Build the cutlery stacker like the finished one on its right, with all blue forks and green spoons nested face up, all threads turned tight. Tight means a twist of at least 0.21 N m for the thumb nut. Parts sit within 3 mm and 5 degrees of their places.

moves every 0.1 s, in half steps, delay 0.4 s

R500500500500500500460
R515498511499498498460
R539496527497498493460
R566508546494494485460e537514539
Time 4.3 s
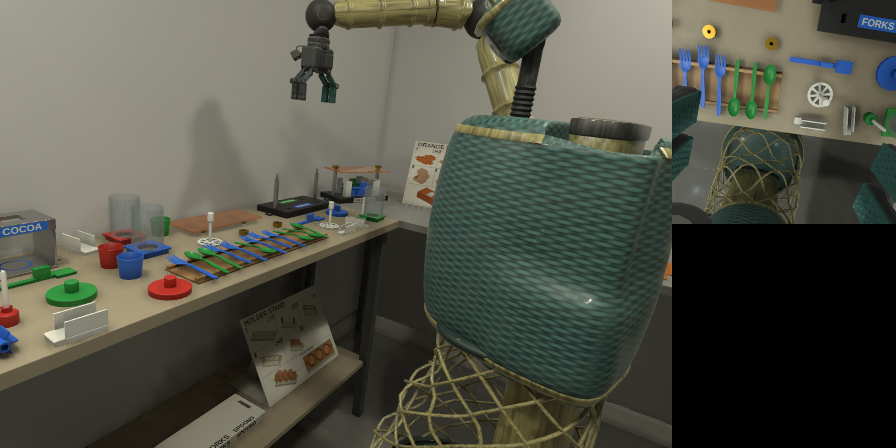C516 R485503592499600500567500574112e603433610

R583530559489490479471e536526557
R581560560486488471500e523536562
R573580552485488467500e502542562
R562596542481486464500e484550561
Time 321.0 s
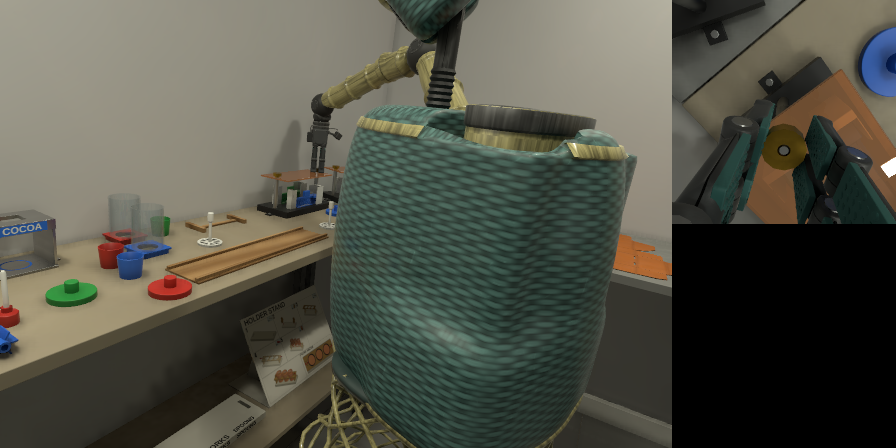C516 R490565683500600500503500400027e564464598

R503498497499556498500
R506498498499536498500
hold
R503498497499506498500
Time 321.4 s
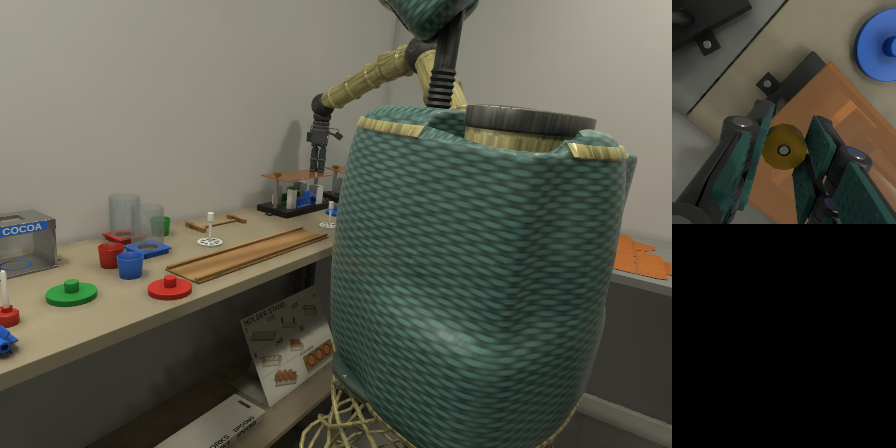C516 R490565683500600500485500401027e562463597

hold
hold
R503498497500504500519
hold
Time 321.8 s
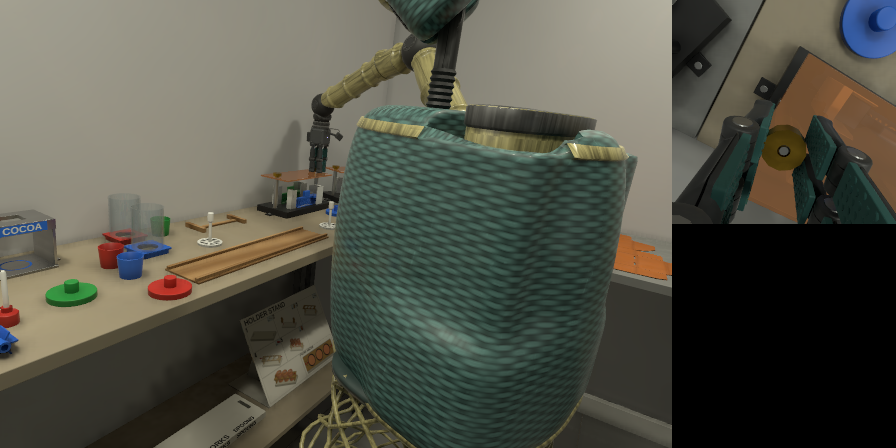C516 R490565683500600500466500406027e559462595

hold
R500498500
hold
hold
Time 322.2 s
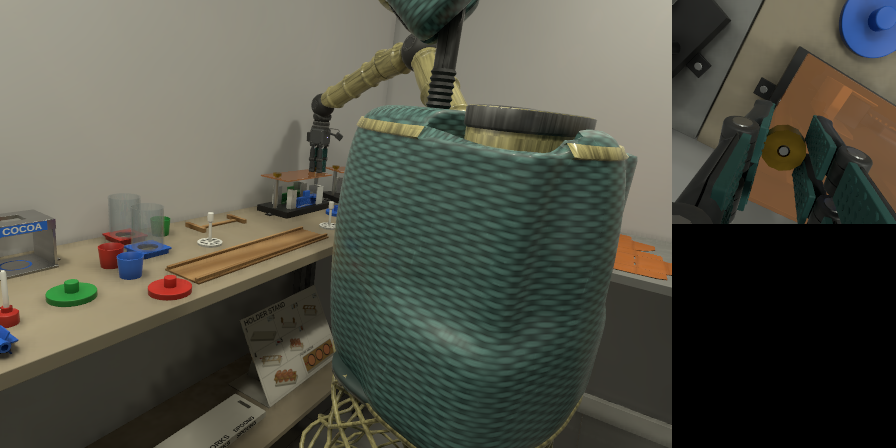C516 R490565683500600500465500406031e559462595

R499494498
R499470498
R500440496e512480487
R505414481500494500500e524464475
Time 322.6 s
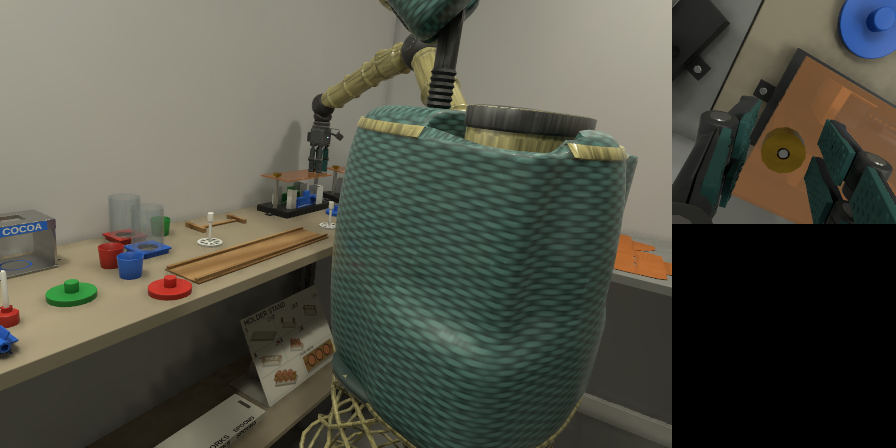C516 R490565683500600500464500407046e559462595

R510402461500486500500e532450463
R516404437500478500500e546440453
R521418418500472500500e558438446
R526446405499470498500e562442446
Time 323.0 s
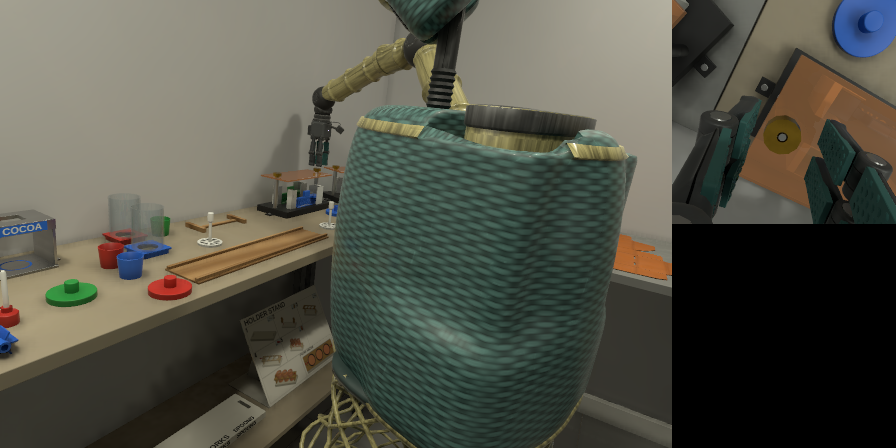C516 R490556682500600500465500406046e560460593

R526470401499472498500e561450449
R522496416497480499500
R516512439498488501500
R509514468
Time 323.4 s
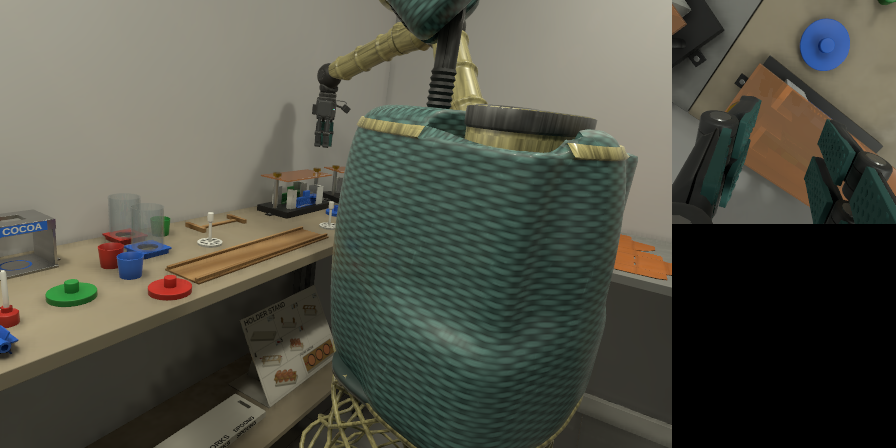C516 R494537668500600501482501402046e570447583

hold
hold
hold
hold
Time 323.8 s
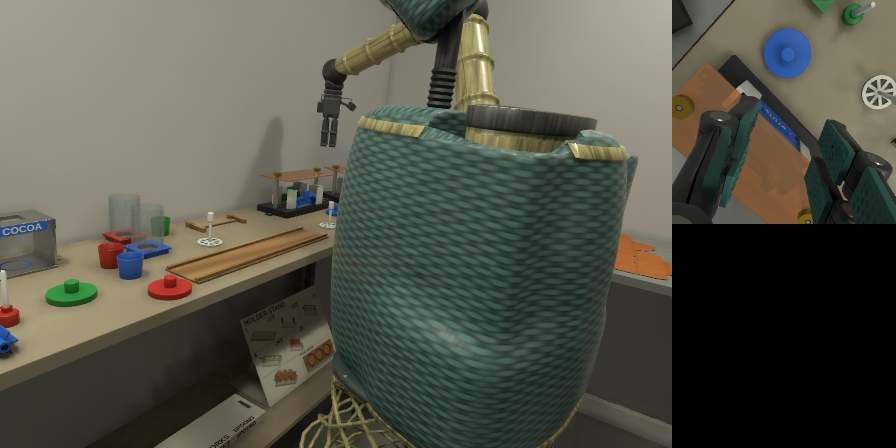C516 R498537652500600501495501400046e580439574

hold
R500500500
hold
hold
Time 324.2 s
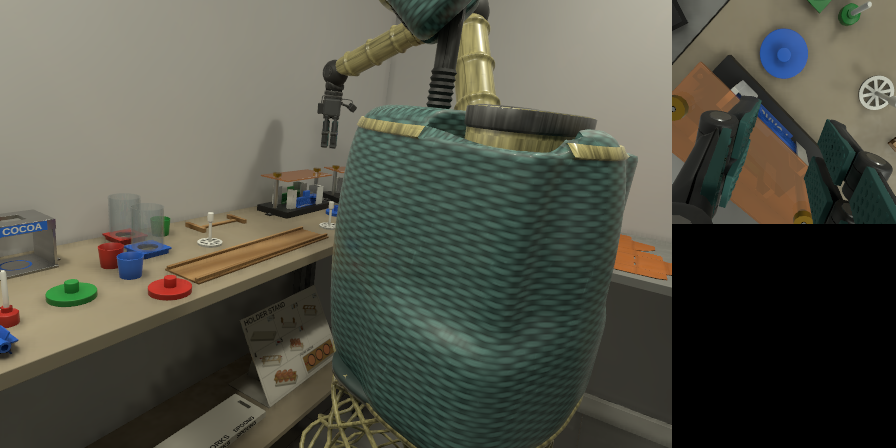C516 R499537651500600500495500400046e581438574

hold
R500498500
hold
hold
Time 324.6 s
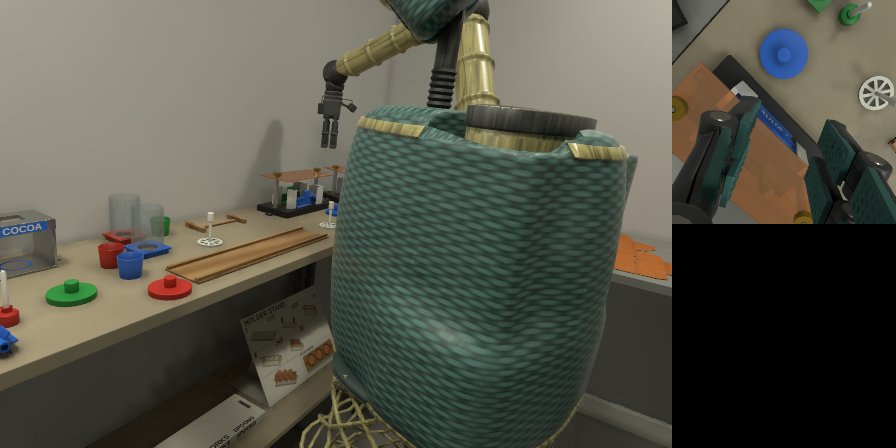C516 R499537652500600500495500400046e581438574

hold
hold
hold
hold
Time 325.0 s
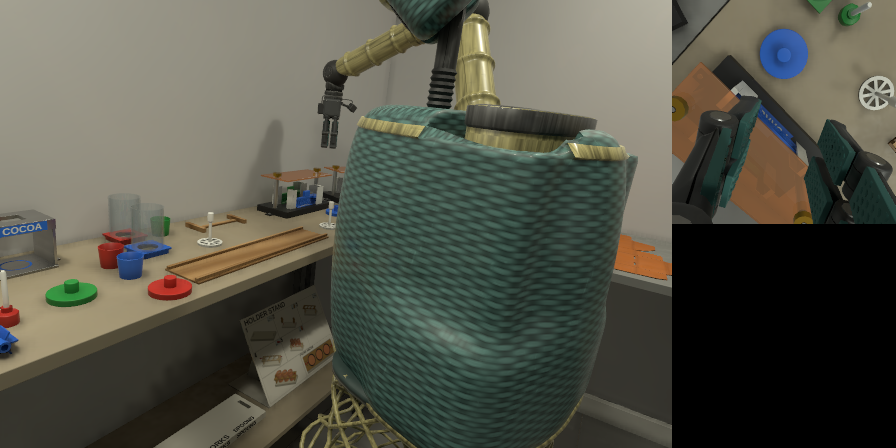C516 R499537652500600500495500400046e581438574

done
